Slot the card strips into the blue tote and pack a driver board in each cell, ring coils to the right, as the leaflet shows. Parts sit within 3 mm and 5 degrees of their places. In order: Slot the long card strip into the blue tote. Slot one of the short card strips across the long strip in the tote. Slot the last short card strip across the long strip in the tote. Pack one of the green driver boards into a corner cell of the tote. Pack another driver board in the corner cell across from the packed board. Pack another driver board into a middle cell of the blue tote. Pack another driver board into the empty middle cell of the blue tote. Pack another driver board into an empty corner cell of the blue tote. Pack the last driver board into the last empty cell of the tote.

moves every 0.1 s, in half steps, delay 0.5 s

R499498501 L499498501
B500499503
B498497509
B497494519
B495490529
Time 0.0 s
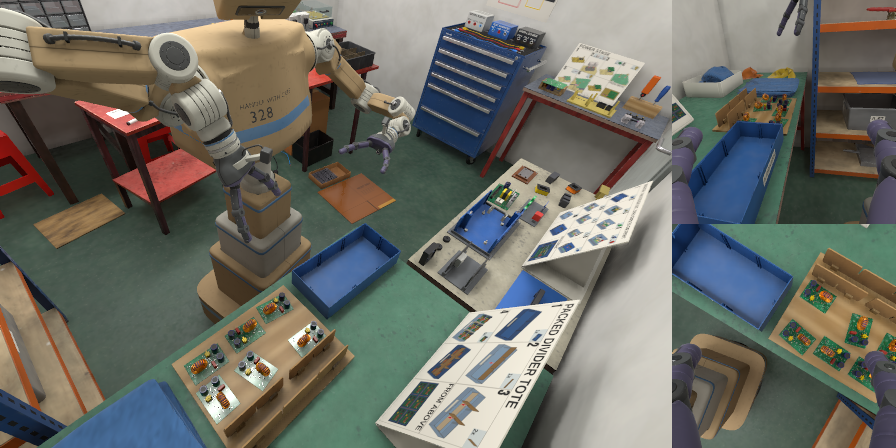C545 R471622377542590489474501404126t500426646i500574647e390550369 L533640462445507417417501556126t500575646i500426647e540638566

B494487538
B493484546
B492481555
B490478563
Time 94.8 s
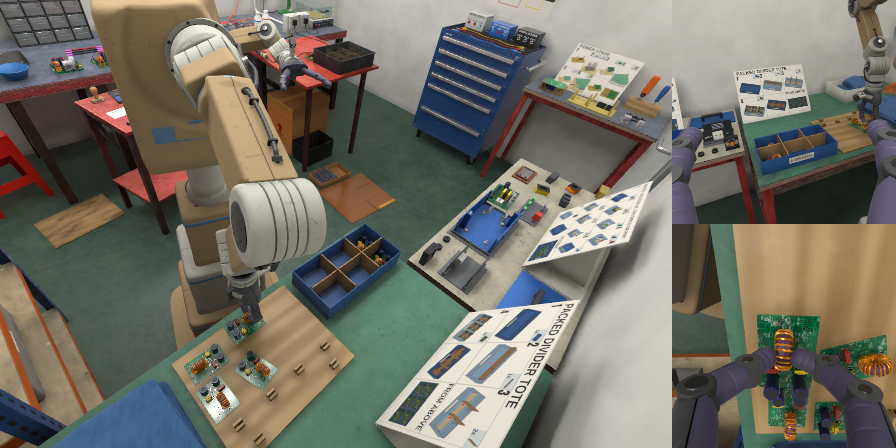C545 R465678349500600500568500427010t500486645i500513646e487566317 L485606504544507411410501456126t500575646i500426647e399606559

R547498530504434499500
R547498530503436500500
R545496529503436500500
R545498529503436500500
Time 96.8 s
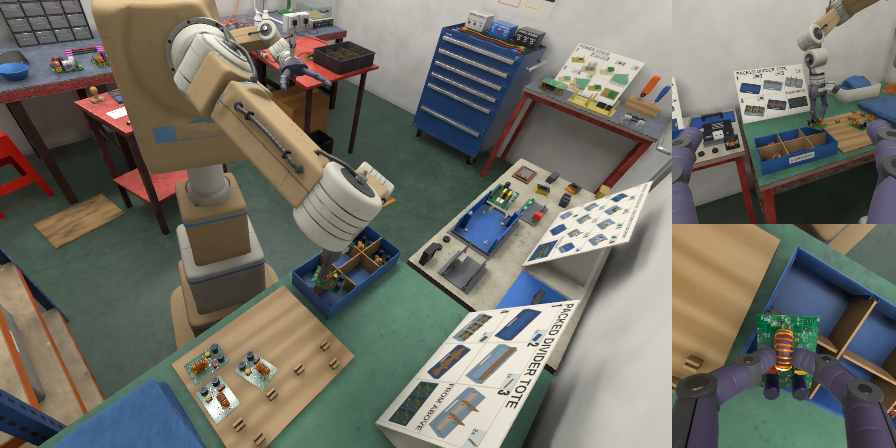C545 R511670378488599503527500596010t500486645i500513646e505572331 L485606504544507411410501456126t500575646i500426647e399606559

R545496532499436501500e543482574
R544496530499438501500e536480570
R537500526497448500500e527490562
R526504517497462500500
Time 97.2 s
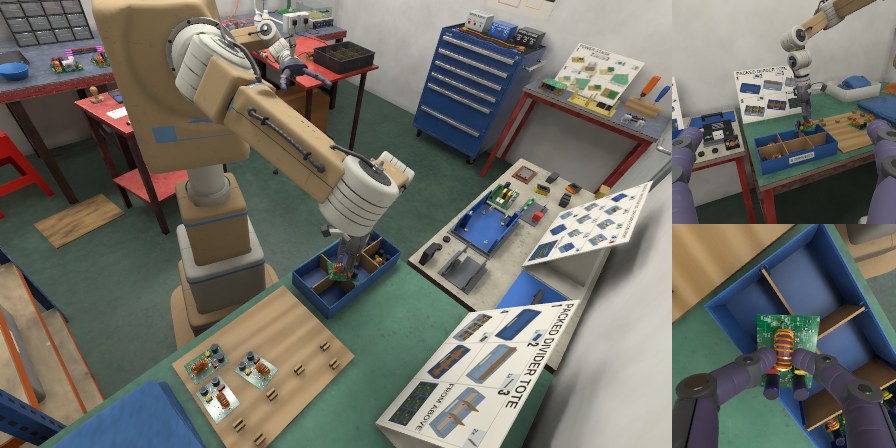C545 R521670384485599498480499598010t500486645i500513646e512575341 L485606504544507411410501456126t500575646i500426647e399606559

R512502508499478499500
R503498503
hold
hold
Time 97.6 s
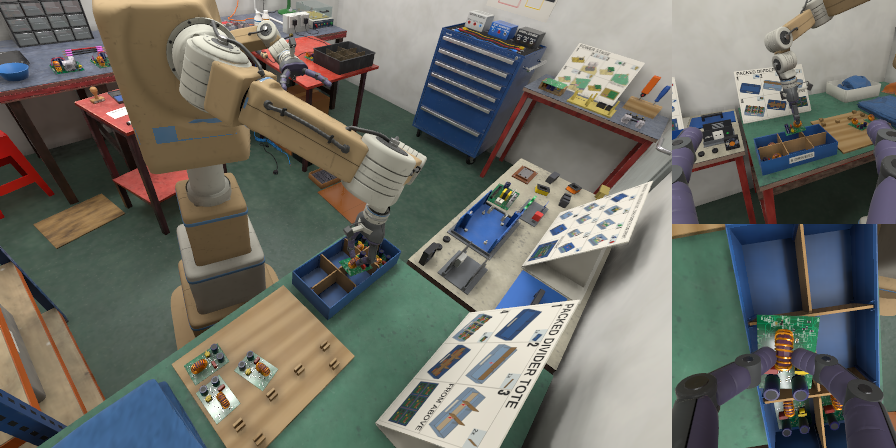C545 R531670390486599491440499580010t500486645i500513646e520573355 L485606504544507411410501456126t500575646i500426647e399606559

R496510498
R496524498499502501500
R497536497
R499542499
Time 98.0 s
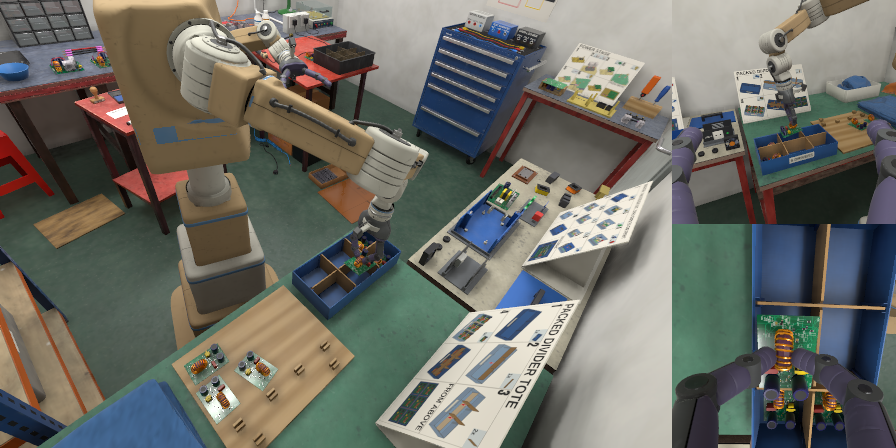C545 R534671392488599488430500571010t500486645i500513646e522573361 L485606504544507411410501456126t500575646i500426647e399606559

R499544499501500501500
R497542500
R497534500500500500500
R497520500
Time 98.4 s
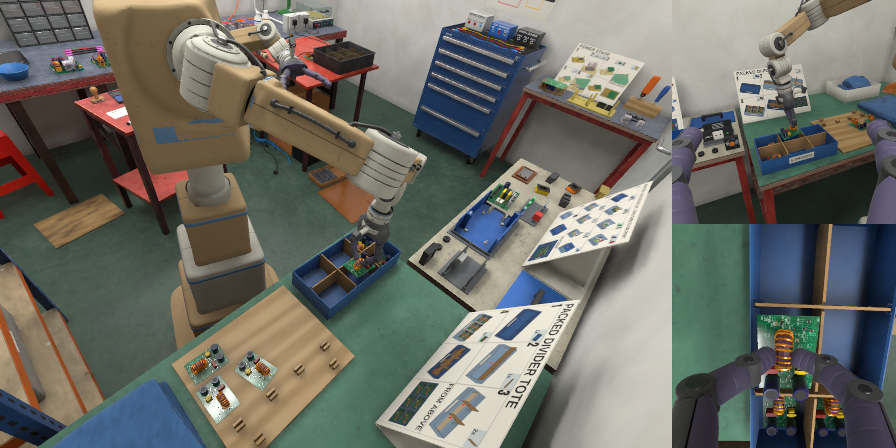C545 R534674392487598487430500571010t500486645i500513646e522574362 L485606504544507411410501456126t500575646i500426647e399606559

R497512500
R497510500
R497510500
R499508499
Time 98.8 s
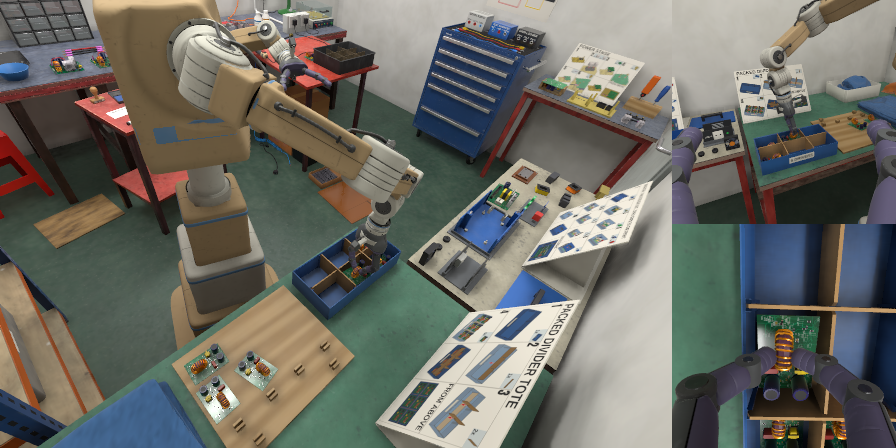C545 R534684392486598488430499572010t500486645i500513646e522580365 L485606504544507411410501456126t500575646i500426647e399606559

R499504499
Rt500511496i500483493
Rt500504499i500494498
Rt500499500i500501500
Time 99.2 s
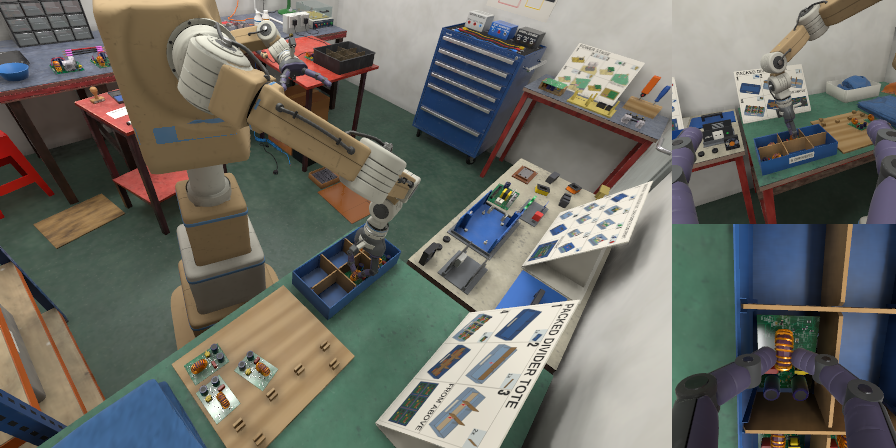C545 R534688392486598487430499572010t500486645i500513646e521582367 L485606504544507411410501456126t500575646i500426647e399606559

Rt500497500i500503500
Rt500496500i500504500
hold
hold
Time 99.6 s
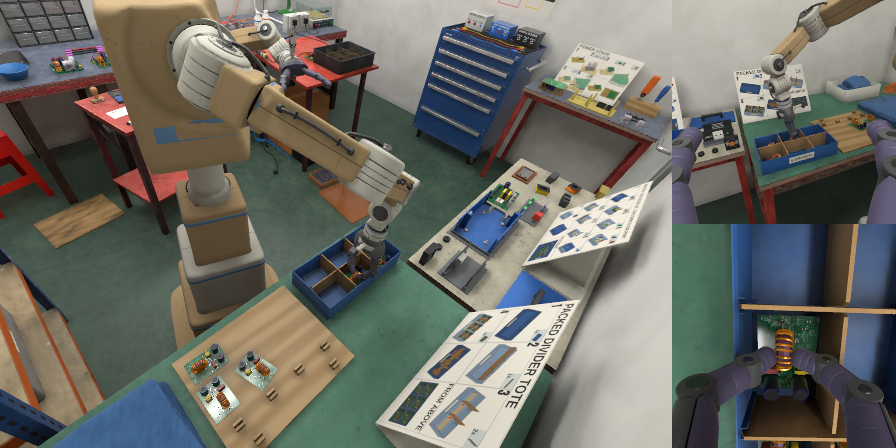C545 R534689392486598487430499572010t500486646i500513647e521583368 L485606504544507411410501456126t500575646i500426647e399606559

Ri500504500
Rt500498499
Ri500505500
R497496500i500506501
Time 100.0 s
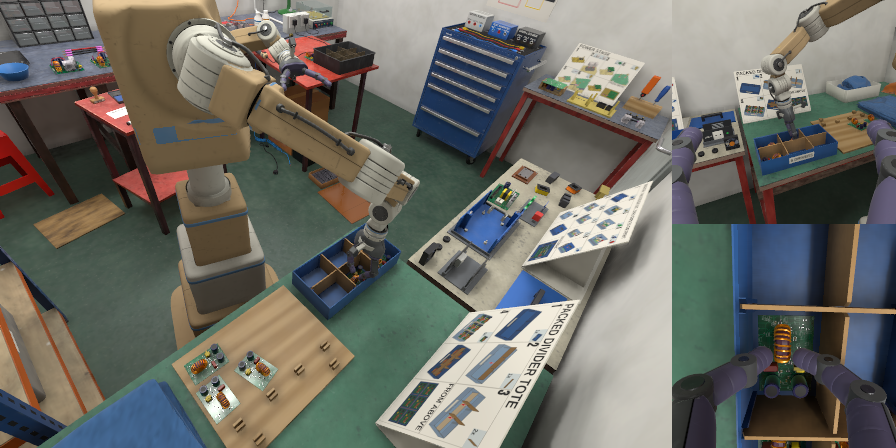C545 R534689391486598487430499572015t500483646i500515646e521583368 L485606504544507411410501456126t500575646i500426647e399606559

R497488500
R497482500t500498501i500506502
R497484500t500500501i500506502
Rt500501501i500503501
Ri500499500
hold
R497494500t500499500i500498499
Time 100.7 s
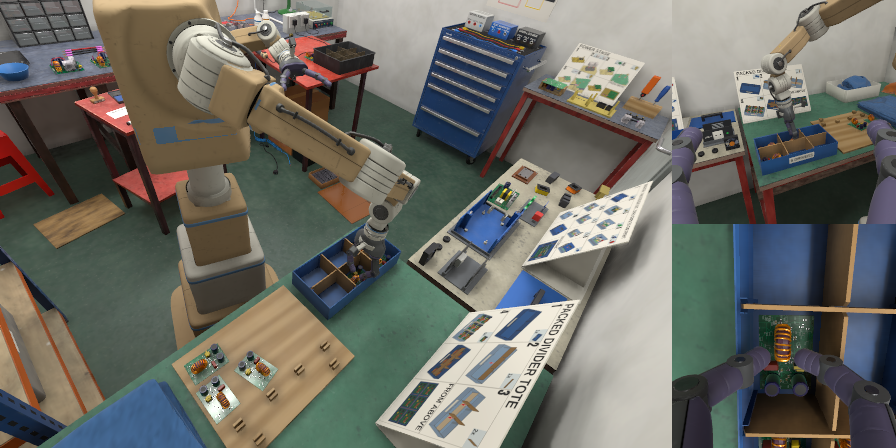C545 R534688392486598487430499572020t500481645i500517646e521583368 L485606504544507411410501456126t500575646i500426647e399606559

R497480500
R495462494500498500500
R478450476501480499500
R461450454503462497500t500498500i500502500
R444468432503446497500
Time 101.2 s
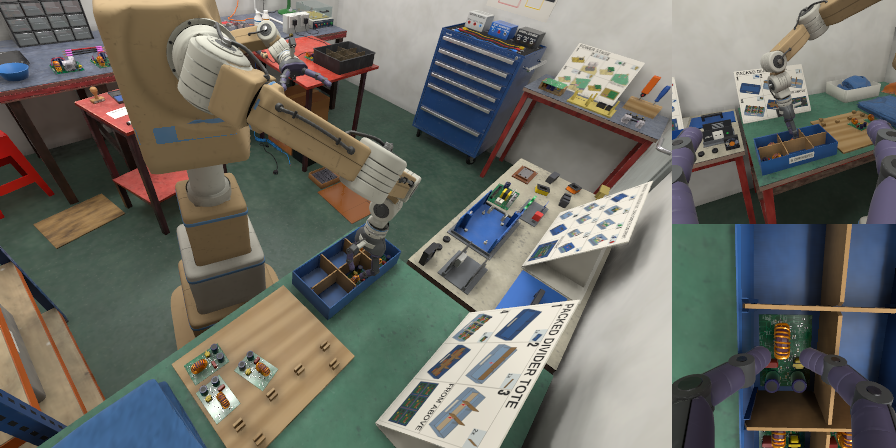C545 R534686392486598487430499572022t500481646i500520647e521582367 L485606504544507411410501456126t500575646i500426647e399606559

R431486419503438497500e471474418
R426496413506434497500
R426496413507434499500
R426498413507434499500
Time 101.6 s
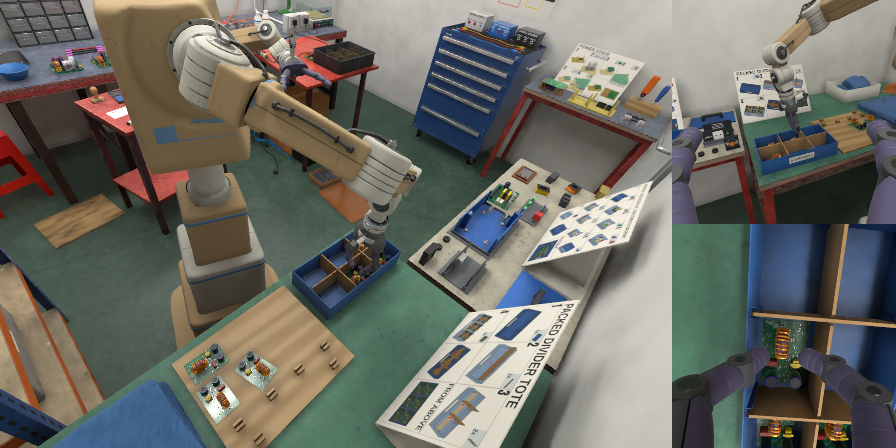C545 R531679389488598487424500565022t500480646i500519646e521578362 L485606504544507410410501456126t500575646i500426647e399606559

R426498413507434499500
R426498413507434499500
R426496413507434499500
R427496415508434500500
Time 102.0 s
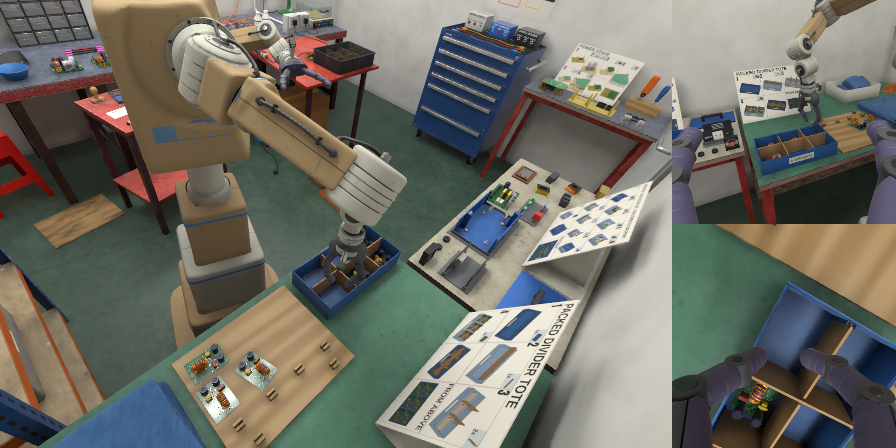C545 R518676372497599487403500526026t500478646i500521646e515572344 L485606504544507411410501456126t500575646i500426647e399606559

R429498413507434502500
R428498412507434502500
R428498412507432502500
R436502421507438502500
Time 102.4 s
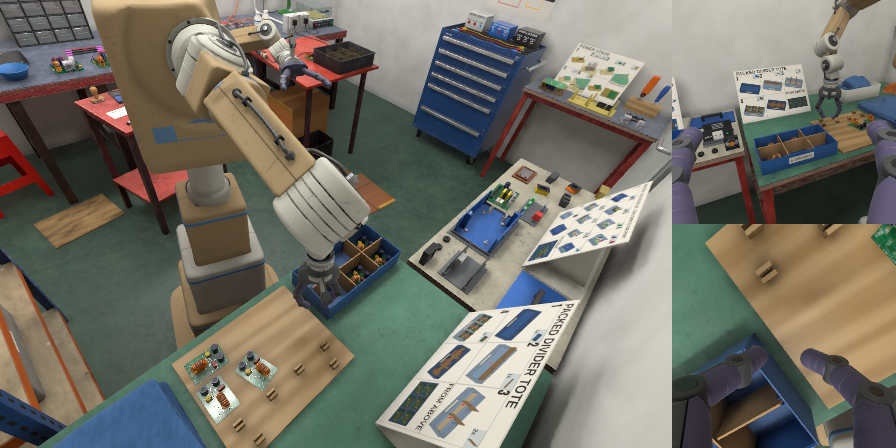C545 R503676355503600491402501479026t500478646i500521646e499567325 L485606504544507410410501456126t500575646i500426647e399606559

R445510431506444503500e494486500
R462516453504462502500e514504506
R476520473503476500500e522516510
R488514490
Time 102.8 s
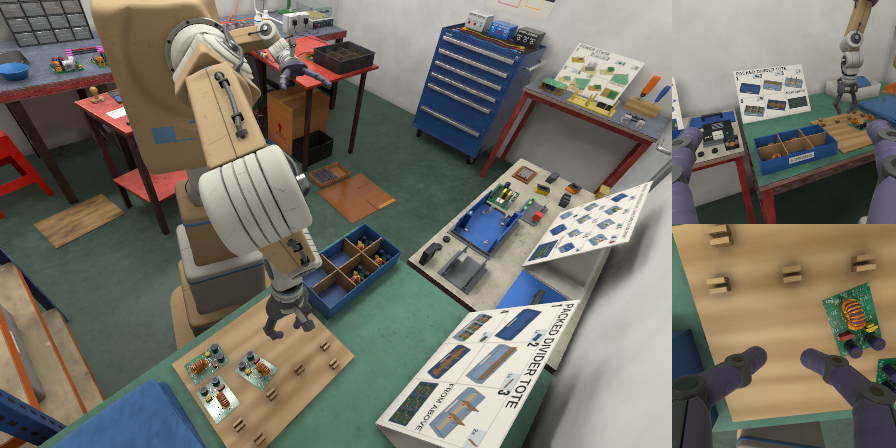C545 R488676337503600497422501438026t500478646i500521646e483557314 L485606504544507411410501456126t500575646i500426647e399606559

hold
hold
hold
R496510498499500501500
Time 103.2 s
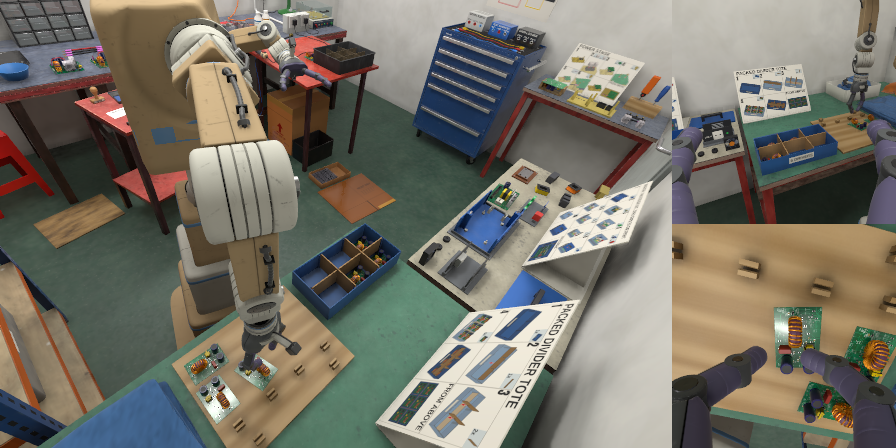C545 R479679324502600502447502415026t500478646i500521646e480553313 L485606504544507411410501456126t500575646i500426647e399606559

R495526494
R496532496500498500500
R496532498
R497528500
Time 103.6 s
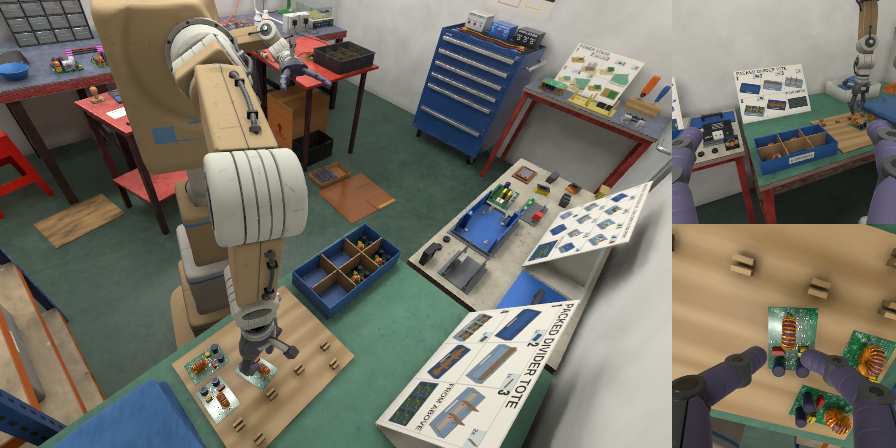C545 R478681324502600502450503414026t500478646i500521646e482555313 L485606504544507411410501456126t500575646i500426647e399606559

R496522501
R496512501
R499502501500500500500
hold
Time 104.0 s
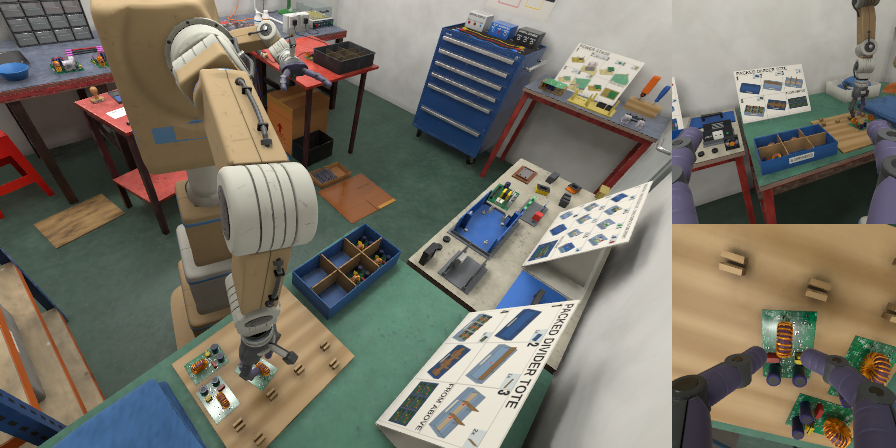C545 R477686323501600502450502413026t500478646i500521646e485560315 L485606504544507411410501456126t500575646i500426647e399606559

Rt500504500i500495500
hold
Rt500504500
Rt500504500i500495500
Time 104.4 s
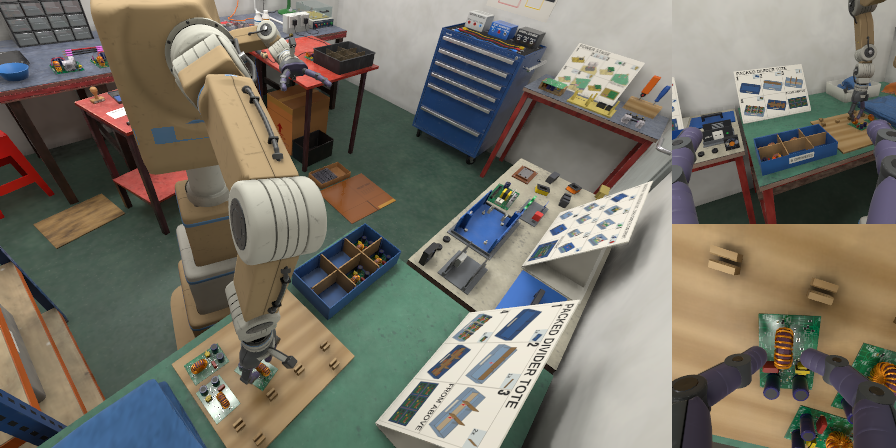C545 R477691323501600502450502413026t500478646i500521646e487565316 L485606504544507411410501456126t500575646i500426647e399606559

Rt500504500i500495500
Rt500504500i500495500
Rt500502500i500497499
Rt500507497i500489495
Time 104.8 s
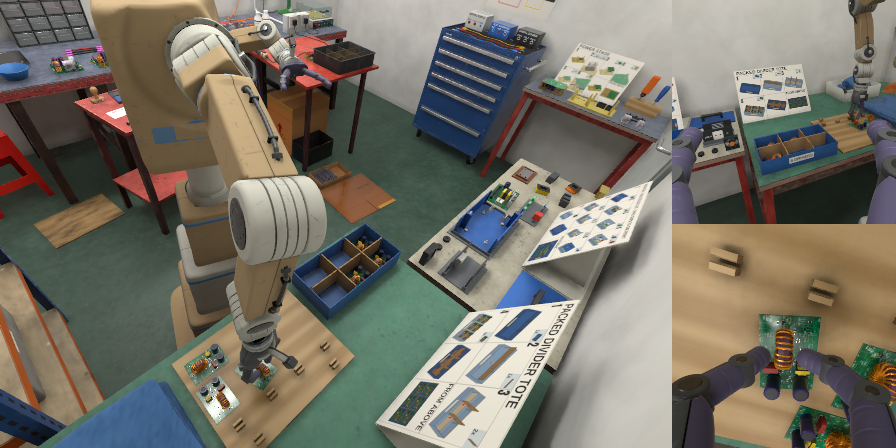C545 R477691323501600502450502413019t500482646i500517647e487565316 L485606504544507411410501456126t500575646i500426647e399606559

Rt500513494i500481491
Rt500515493i500478489
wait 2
R497480500
R497460500
R496440501
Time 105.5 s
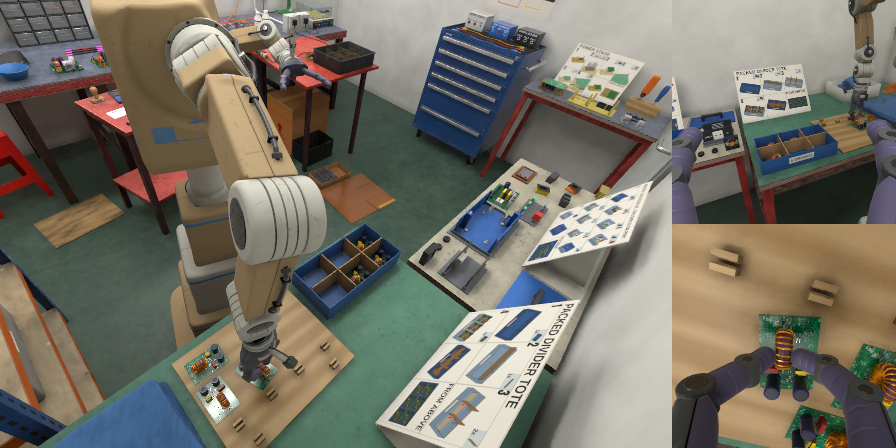C545 R477691323501600502450502413010t500486645i500513646e487565316 L485606504544507411410501456126t500575646i500426647e399606559

R497430503
R501424507500504500500
R509428519500510500500
R522448548499530499500
R533472575499548496500
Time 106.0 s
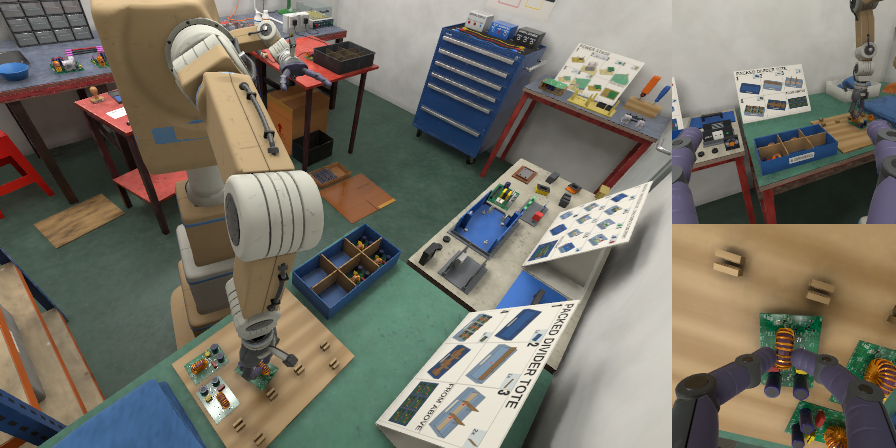C545 R477687323501600502450502413010t500486645i500513646e485561315 L485606504544507411410501456126t500575646i500426647e399606559

R543490591496558496500
R548496600494562497500
R548498600496564498500
R548498603496566498500
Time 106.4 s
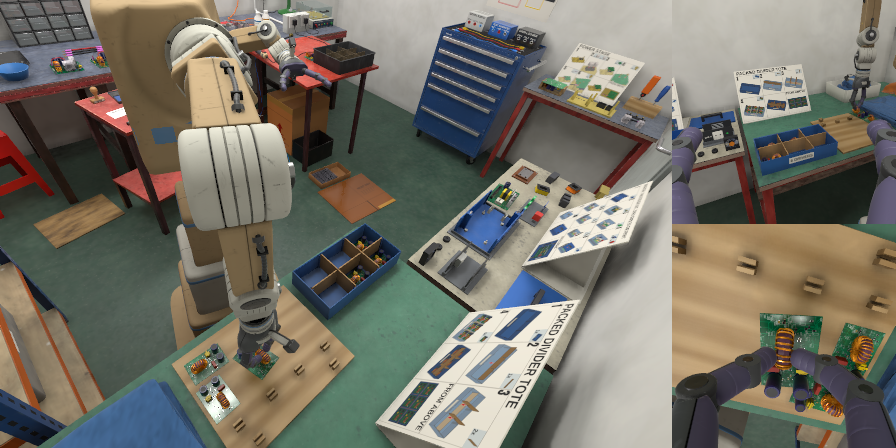C545 R478673324501600501448502415010t500486645i500513646e478547312 L485606504544507411410501456126t500575646i500426647e399606559

R548498600494564497500
R551498600493564498500
R551498600492566500500
R549498601490566501500
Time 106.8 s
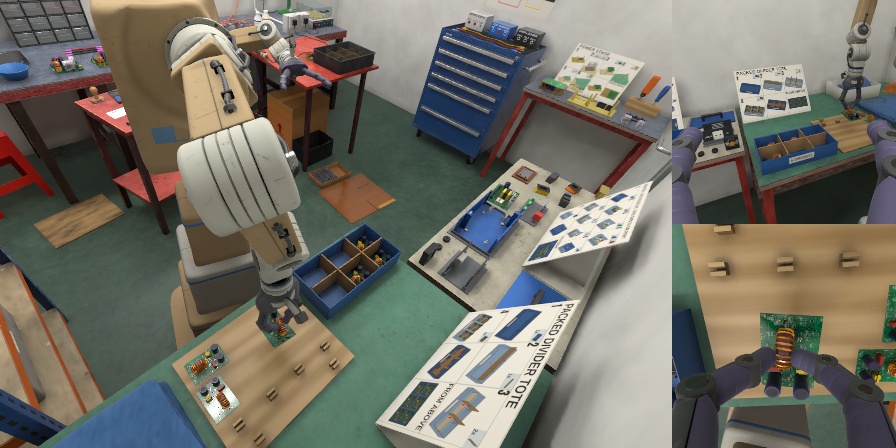C545 R487670341504600498420502440010t500486645i500513646e481551313 L485606504544507411410501456126t500575646i500426647e399606559

R549498601490566501500e592544622
R548500600491564502500e585512626
R548498597491564502500e574490622
R547498596494562503500e557484619
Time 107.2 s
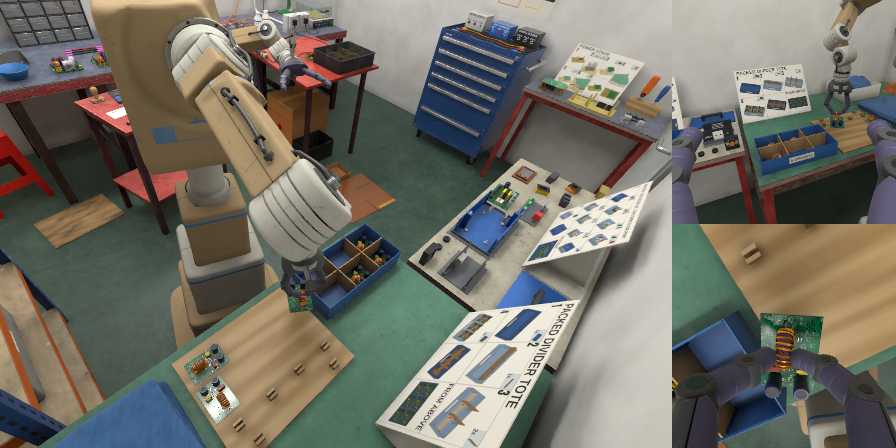C545 R498669362504600493402503481010t500486645i500513646e496567322 L485606504544507411410501456126t500575646i500426647e399606559

R543496588494558503500e543476604
R538498577497550503500e530478589
R527500554499534501500e518480565
R516504532499522501500e509488543
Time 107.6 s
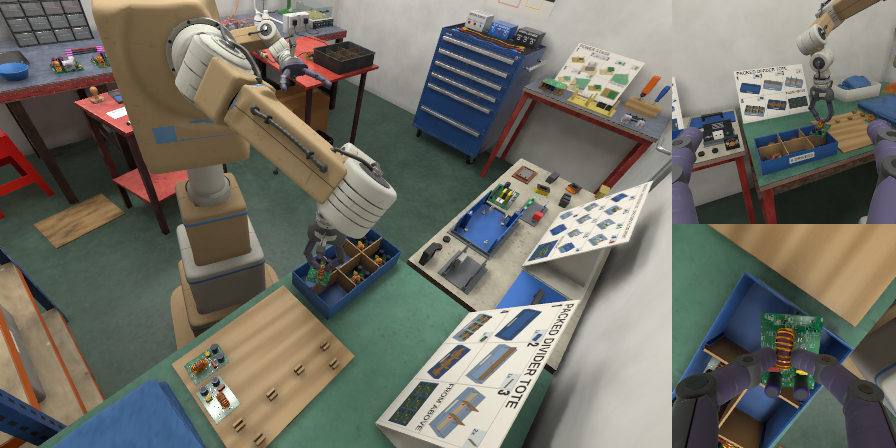C545 R509670382498599487404502527010t500486645i500513646e514577345 L485606504544507411410501456126t500575646i500426647e399606559

R508502515e504494526
hold
hold
hold
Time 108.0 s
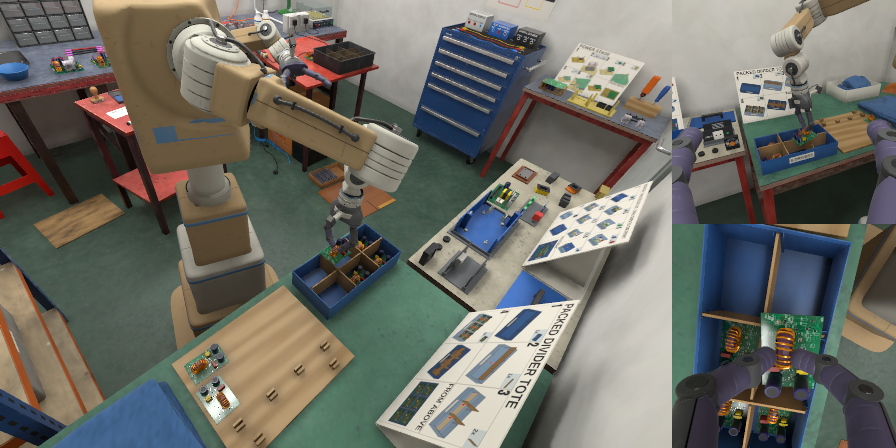C545 R518670401491598485423502564010t500486645i500512646e524573366 L485606504544507411410501456126t500575646i500426647e399606559

hold
R496510498500500497500
R494524497499500496500
R496536498497500494500
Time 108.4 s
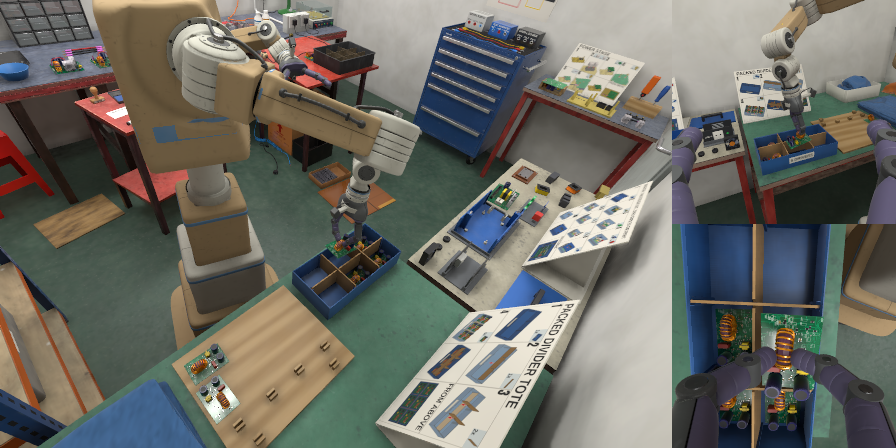C545 R521671405488598485430502571010t500486645i500512646e525571372 L485606504544507411410501456126t500575646i500426647e399606559

R499542499497500494500
R499544499
R497544500497498497500
R497532500
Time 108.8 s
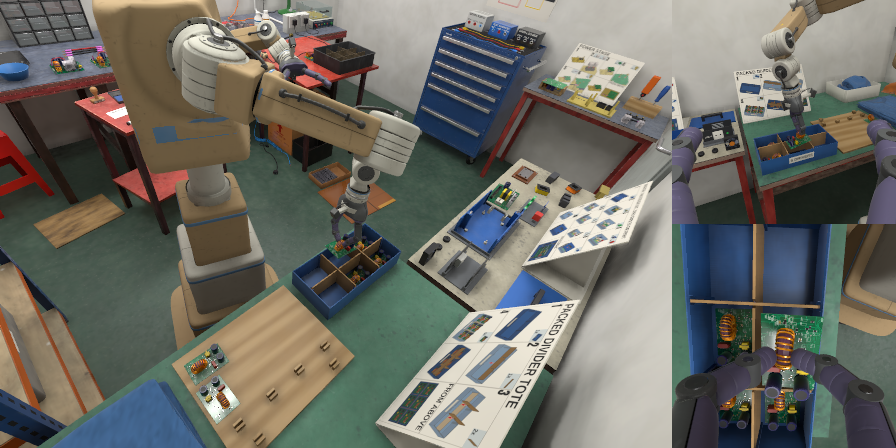C545 R521672405489598485429503571010t500486645i500512646e525572372 L485606504544507411410501456126t500575646i500426647e399606559

R497522500500500497500
R497514497
R499510499
R499508499
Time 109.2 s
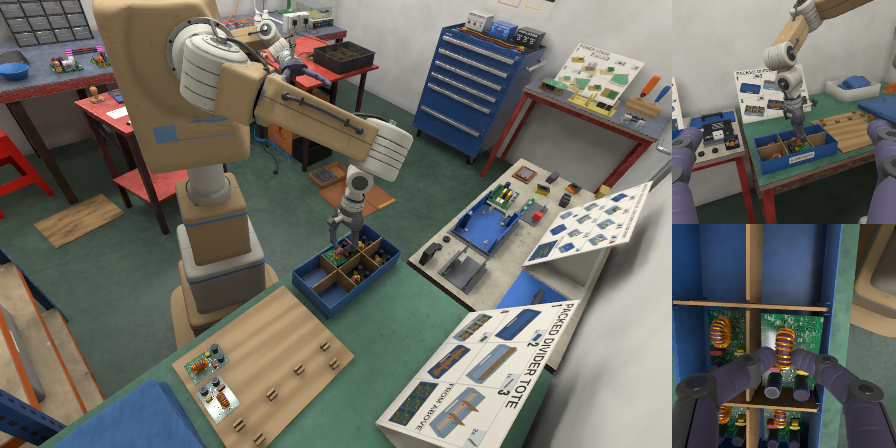C545 R520681405492598483430506571010t500486645i500512646e524577376 L485606504544507411410501456126t500575646i500426647e399606559

R499508499
R499504499
Rt500511496i500484494
R497498500t500504498i500495498
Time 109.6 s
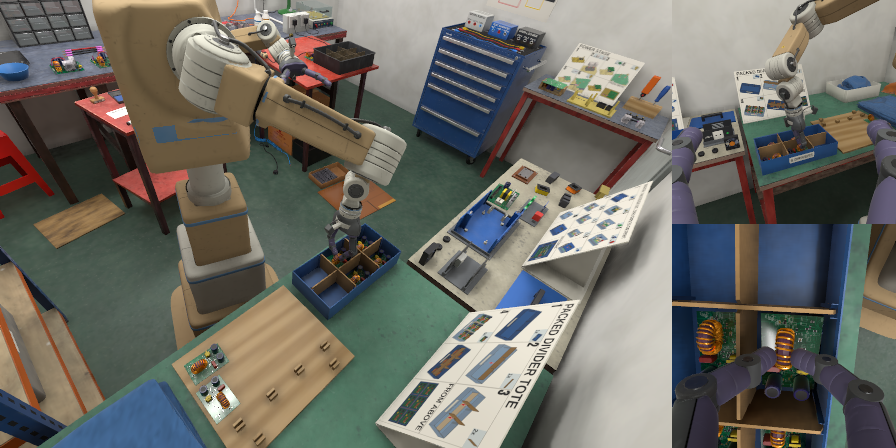C545 R520687405493598482429508570010t500486645i500512646e523581378 L485606504544507411410501456126t500575646i500426647e399606559

Rt500499500i500501500
Rt500497500i500503500
Rt500497500i500504500
hold
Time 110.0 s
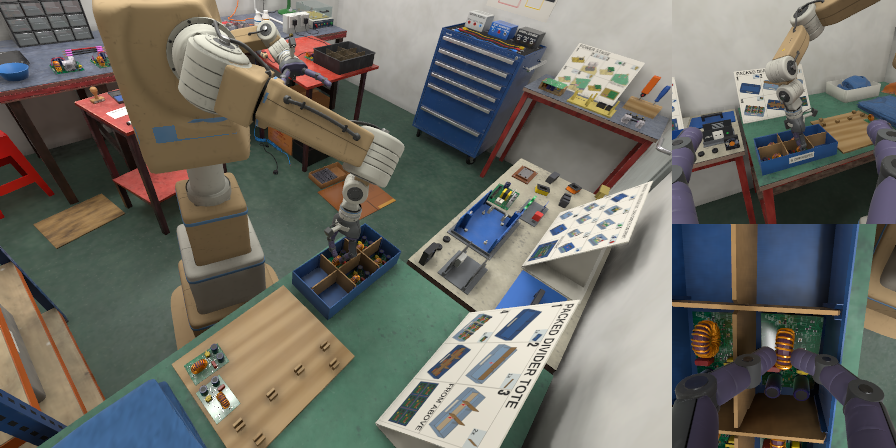C545 R520689405493598483429508570010t500486645i500512646e522583378 L485606504544507411410501456126t500575646i500426647e399606559

Rt500499500
Ri500505501
R497496500i500506501
R497488500
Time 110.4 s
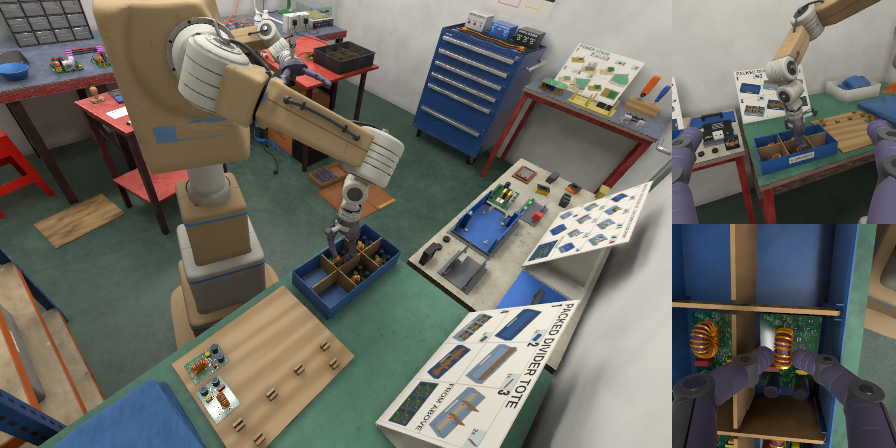C545 R520689405493598483429508570013t500483646i500513646e522583378 L485606504544507411410501456126t500575646i500426647e399606559

R497482500i500507501
R499486499
Ri500503501
Ri500500501
Rt500499500i500499500
